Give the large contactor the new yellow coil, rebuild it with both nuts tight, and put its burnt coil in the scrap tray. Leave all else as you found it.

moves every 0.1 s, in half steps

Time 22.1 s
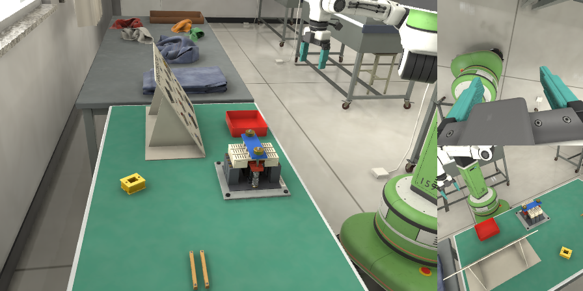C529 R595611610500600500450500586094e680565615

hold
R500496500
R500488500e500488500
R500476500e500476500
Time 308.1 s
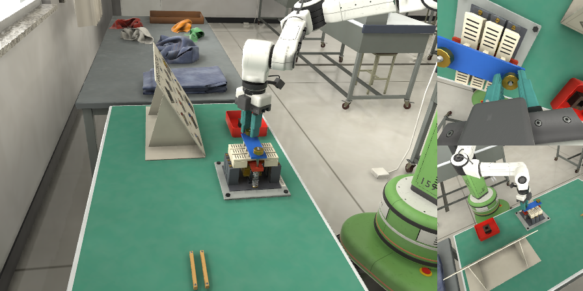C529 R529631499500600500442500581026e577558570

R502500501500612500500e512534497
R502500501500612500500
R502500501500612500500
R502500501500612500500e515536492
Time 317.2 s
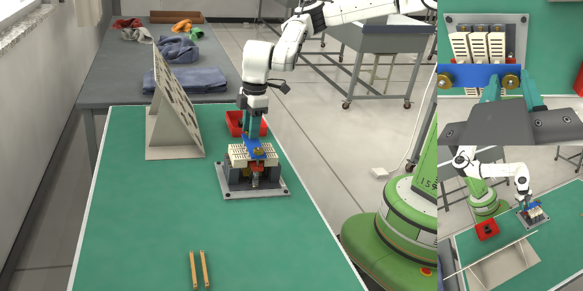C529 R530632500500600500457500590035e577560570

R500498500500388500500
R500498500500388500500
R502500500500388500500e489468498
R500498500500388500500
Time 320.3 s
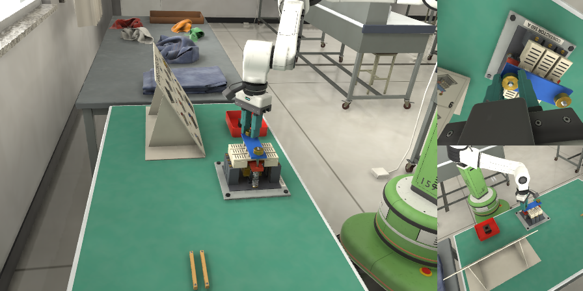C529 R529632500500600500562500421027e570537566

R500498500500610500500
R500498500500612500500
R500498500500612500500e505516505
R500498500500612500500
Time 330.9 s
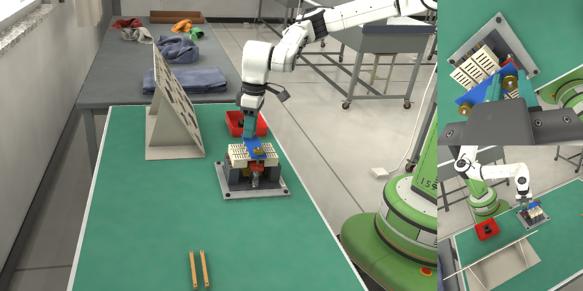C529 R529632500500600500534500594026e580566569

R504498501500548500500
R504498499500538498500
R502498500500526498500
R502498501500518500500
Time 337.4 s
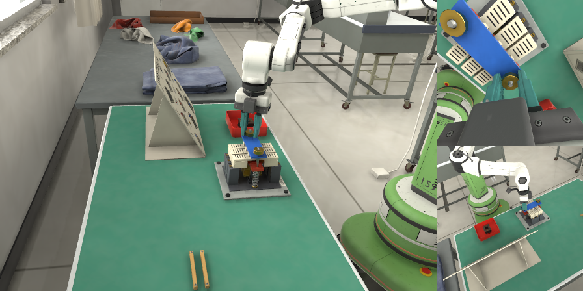C529 R529632499500600500407500536027e575552570

R500500500500546500500
R500500500500532500500
hold
hold
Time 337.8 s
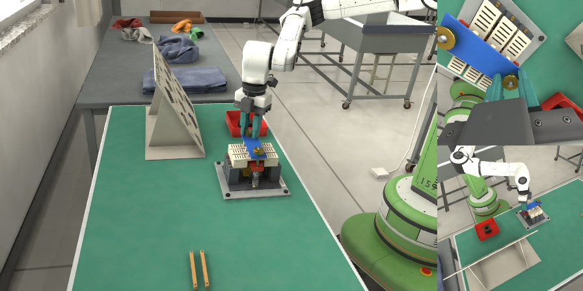C529 R529632499500600500415500552027e575554570

R502500500500502500514
R502500500500502500511
hold
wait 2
R500498502
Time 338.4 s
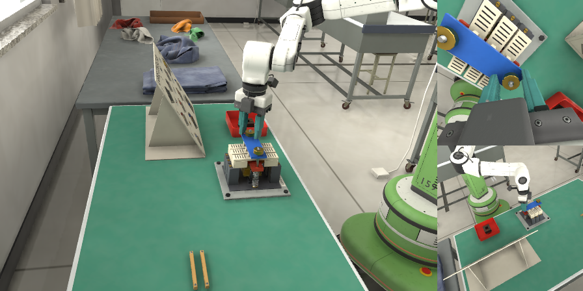C529 R529632499500600500415500552038e575554570

R500494500
R500476498
R501456494
R503444479
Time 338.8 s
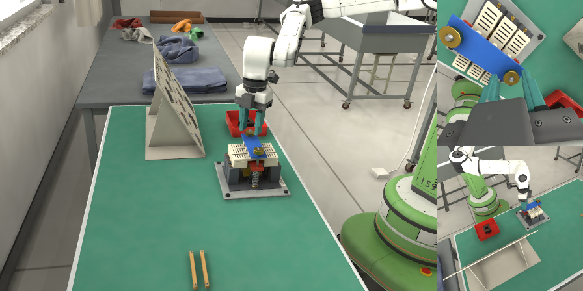C529 R529628499500600500415500553038e575552570

R507446459e481468480
R512464431e473480457
R514486414e471496437
R513504410e475508432
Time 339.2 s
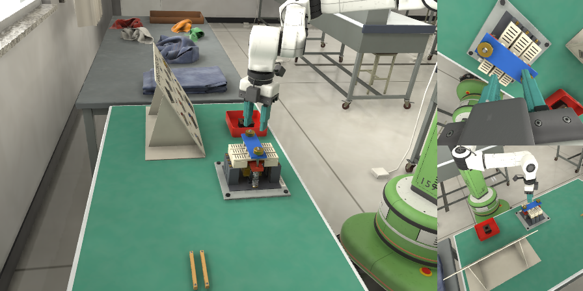C529 R532620486500600500415500553038e570548562

R512516423e481514437
R508536449e492524457
R504550474e500530473
R502548491e503526487
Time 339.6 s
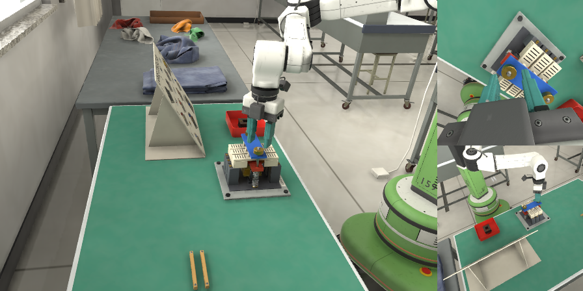C529 R533627474500600500415500553038e567552552

R501538496
R500520500
hold
R500500502
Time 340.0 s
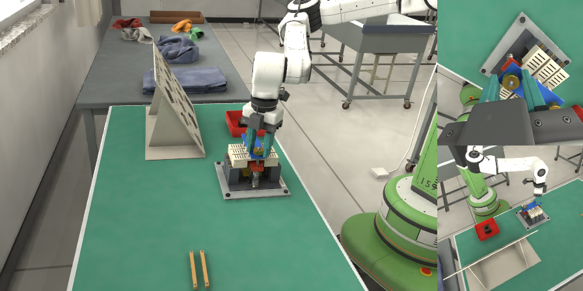C529 R533632474500600500415500553038e568555550

R500500502500500500462
hold
hold
hold
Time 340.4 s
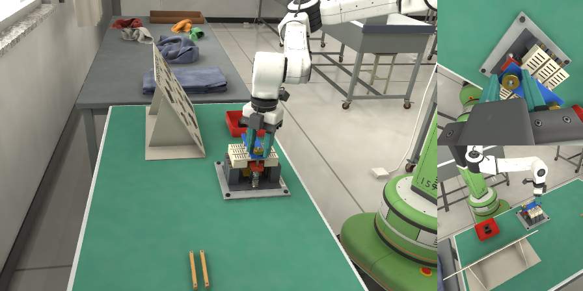C529 R533632474500600500415500553036e568555551

hold
hold
hold
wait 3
R500500500500518500500
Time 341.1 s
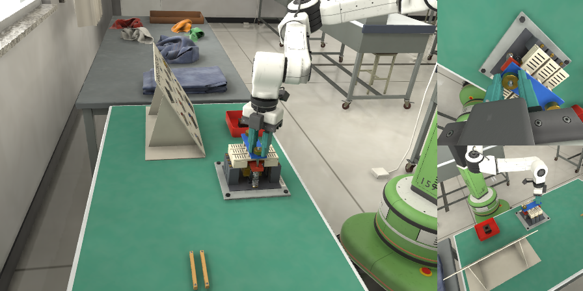C529 R533632474500600500415500553027e568555551

R500500500500538500500
R500500500500498500500
R500500500500478500500
hold
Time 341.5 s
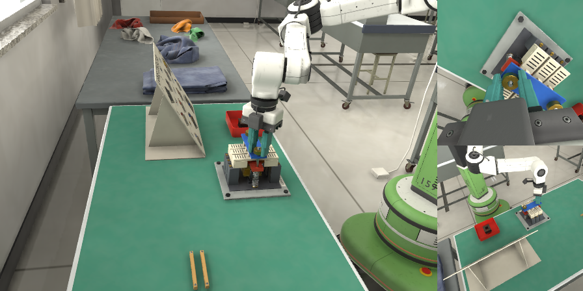C529 R533632474500600500417500555027e568556551

hold
hold
R500500502500518500500
R500500502500536500500e502504501
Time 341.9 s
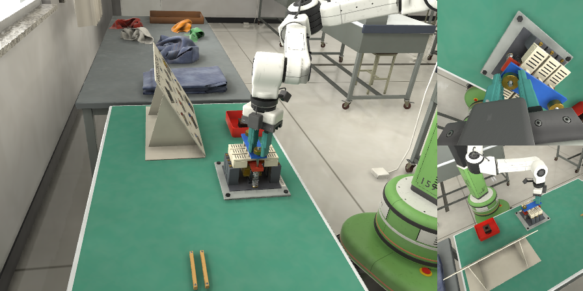C529 R533632474500600500421500561027e568557551

R500500500500548500500
R500500500500546500500
R500500500500530500500
hold
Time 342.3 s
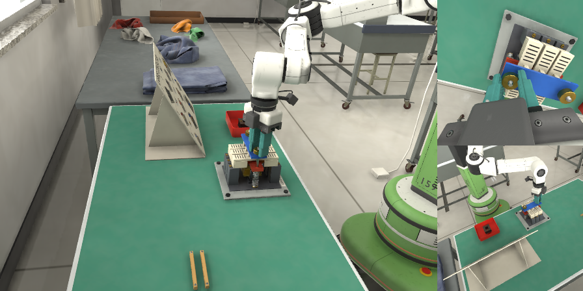C529 R533632474500600500439500579027e569558551

hold
R500498500500502500515
R500498500500500500512
hold
hold
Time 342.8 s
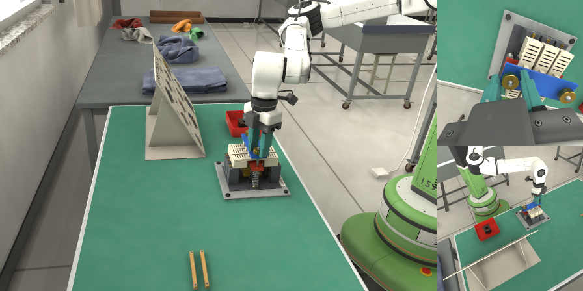C529 R533632474501600500439500579038e569558551

R500496500
R502472500
R504446501500502500532
R514426505e493458520
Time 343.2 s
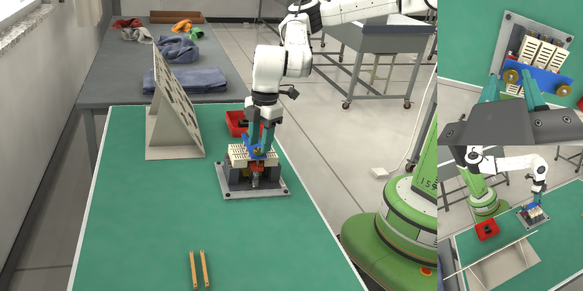C529 R534626474500600500439500580038e569556552

R528420512500500500500
R553430524
R576446533
R585462539e520486557
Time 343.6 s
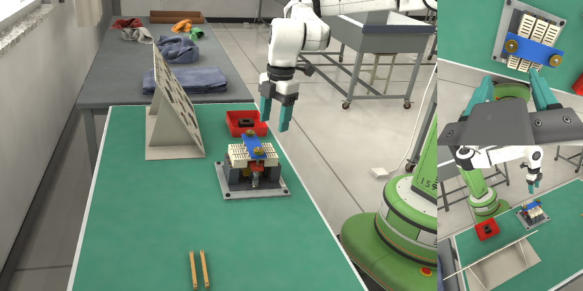C529 R544612478500600500439500580064e570549561

R581472538e520488551
R565482530e517494537
R545490518e511498522
R523496509
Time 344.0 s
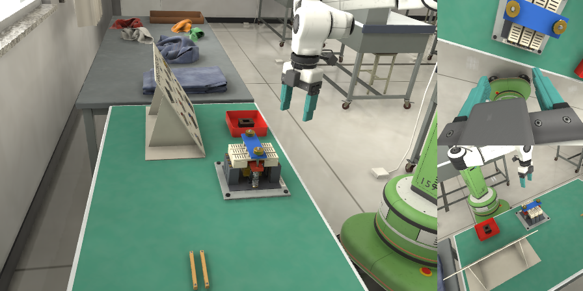C529 R558607484500600500439500580070e573548569

hold
hold
hold
hold
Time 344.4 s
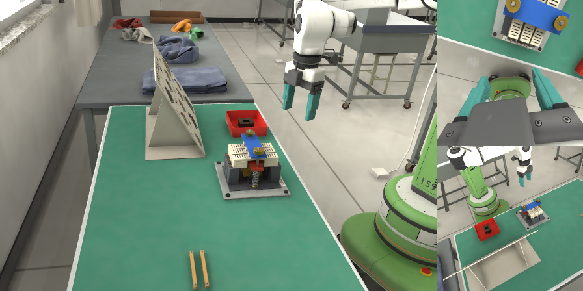C529 R558607485500600500439500580070e574548570

hold
hold
hold
hold
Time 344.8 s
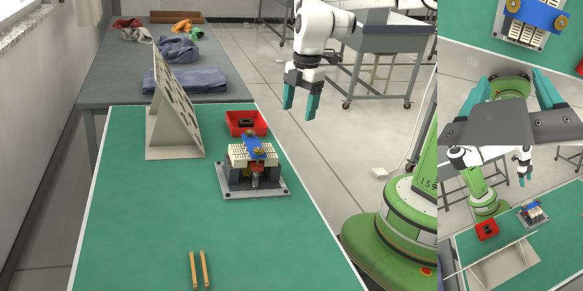C529 R558607485500600500439500580070e574548570

hold
hold
hold
hold
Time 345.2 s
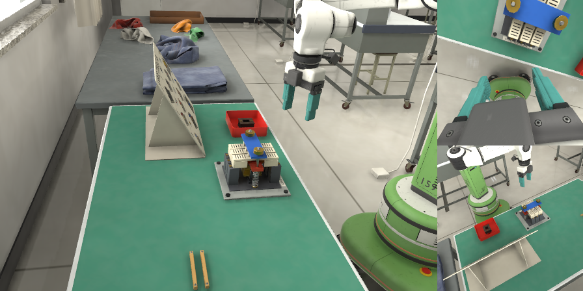C529 R558607485500600500439500580070e574548570

done
